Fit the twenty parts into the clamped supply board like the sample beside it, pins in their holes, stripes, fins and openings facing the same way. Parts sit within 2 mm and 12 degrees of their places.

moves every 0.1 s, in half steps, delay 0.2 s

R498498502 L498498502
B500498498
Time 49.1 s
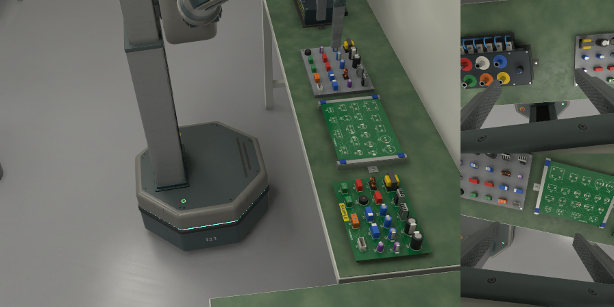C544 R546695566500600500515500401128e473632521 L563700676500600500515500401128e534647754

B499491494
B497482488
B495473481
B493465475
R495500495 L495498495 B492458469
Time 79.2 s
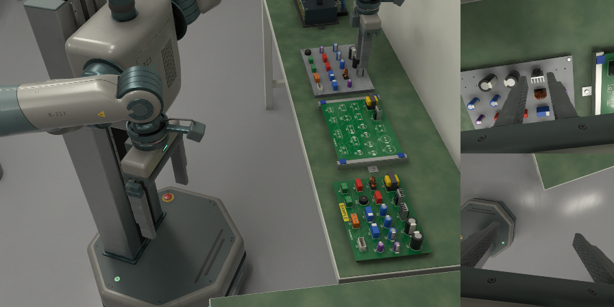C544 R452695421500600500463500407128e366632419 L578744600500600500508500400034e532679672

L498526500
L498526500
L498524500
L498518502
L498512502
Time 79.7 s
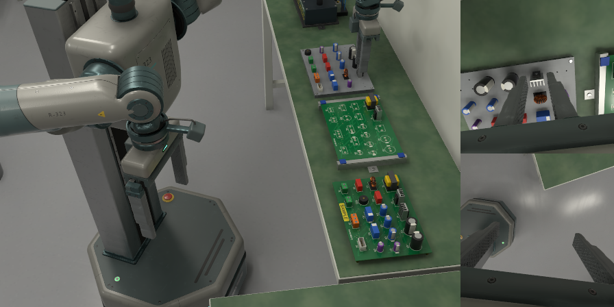C544 R452695421500600500463500407128e366632419 L578749600500600500508500400034e532681672

hold
hold
hold
L498498500500500500466
hold
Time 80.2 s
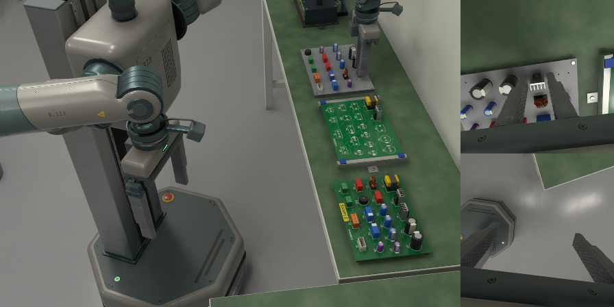C544 R452695421500600500463500407128e366632419 L578752600500600499508500400034e532682672

hold
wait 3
L498490500
L499476496
L499452480e511472476
L500432456
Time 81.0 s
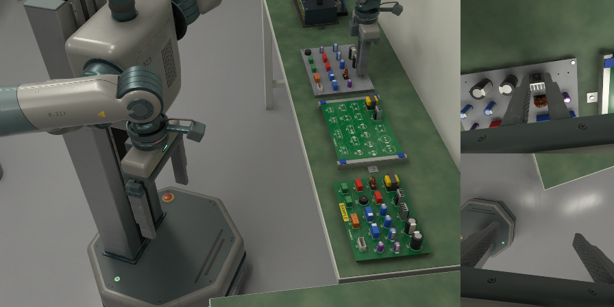C544 R452695421500600500463500407128e366632419 L578751600500600500508500400023e532682672

L502424425
L503430401
L505452384
L504474376
L504490376
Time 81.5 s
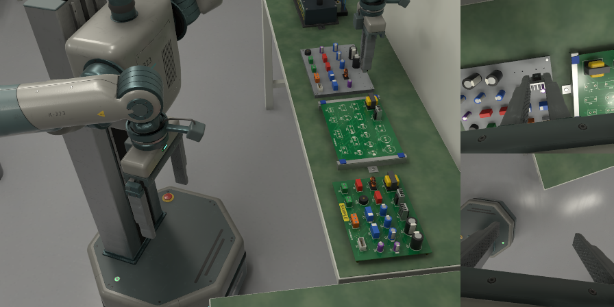C544 R451695421500600500463500407128e366632419 L578738587500600500508500400023e536675663

L504496376e537486388
L504498376
L504498376
L503500374
L504500378
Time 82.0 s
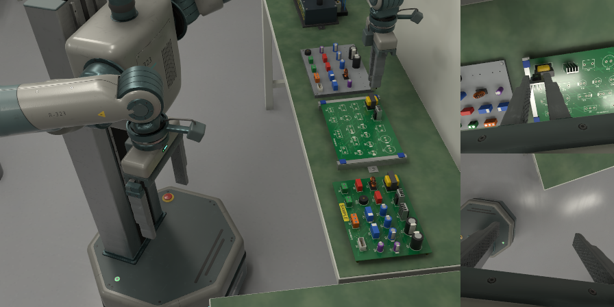C544 R452695420500600500463500407128e366632419 L580736560499600500508500400023e545672641

L503506391
L502516409
L500534439
L500546468
L501544490
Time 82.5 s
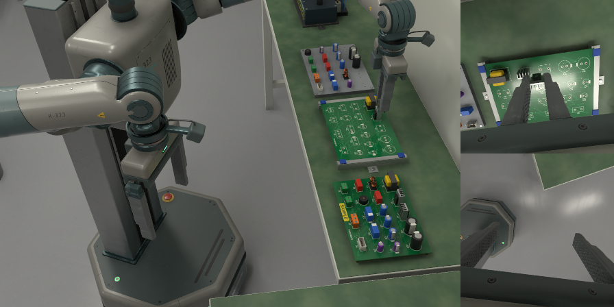C544 R451695420500600500463500407128e366632419 L580738537500600500508500400023e548672618

L500532500
L498518502
L498506502
hold
hold
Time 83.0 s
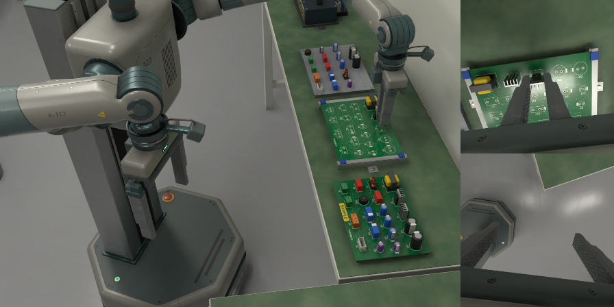C544 R452695420500600500463500407128e366632419 L581746534500600500508500400023e549676614

hold
hold
hold
L499498504
L499498506
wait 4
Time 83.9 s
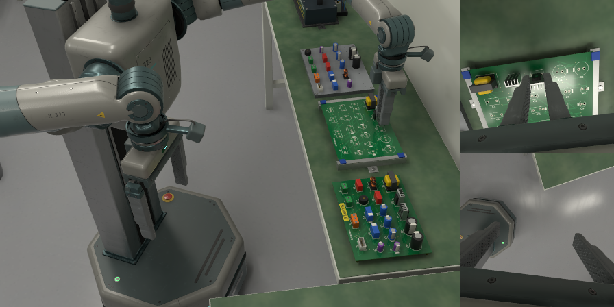C544 R451695420500600500463500407128e366632419 L581746535500600500508500400023e549677614

L498502502
L498506500
L498508502
L498506502
L498504502
L498504502
hold
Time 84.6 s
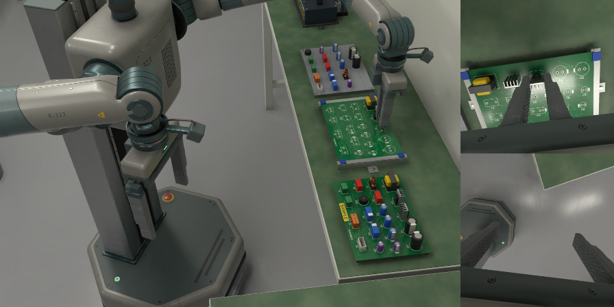C544 R452695420500600500463500407128e366632419 L581747534500600500508500400023e549677614

L500502502
L500504502e499496494
L498506502e501500492
L498506502e499498496
L498506502e501504494
